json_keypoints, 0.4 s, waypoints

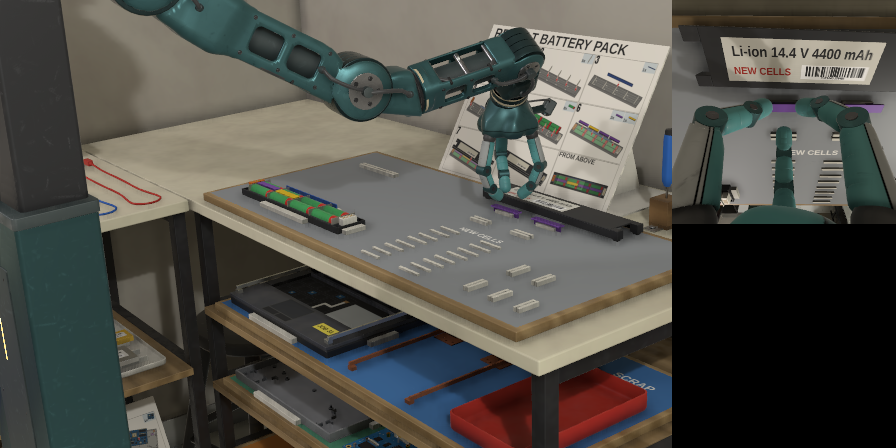R 647 -82 59, 0 0 -100, -51 -86 0, 29, tips 0 -23 152, 20 11 152, -20 11 152. Base. Camera -549 -1343 594, 53 79 -32, 81 -58 -6
{"arm": {"points": [647.1, -82.7, 179.0, 659.4, -61.3, 59.0, 634.5, -103.4, 58.9], "thumb": [0.0, -22.8, 152.1], "index": [19.6, 11.3, 152.4], "middle": [-19.7, 11.4, 152.1]}, "base": [0.0, 0.0, 0.000]}

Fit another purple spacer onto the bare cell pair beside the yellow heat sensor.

{"arm": {"points": [647.2, -81.8, 163.1, 659.8, -60.6, 43.2, 634.4, -102.6, 43.1], "thumb": [0.0, -22.9, 152.1], "index": [19.8, 11.3, 152.4], "middle": [-19.6, 11.8, 152.1]}}
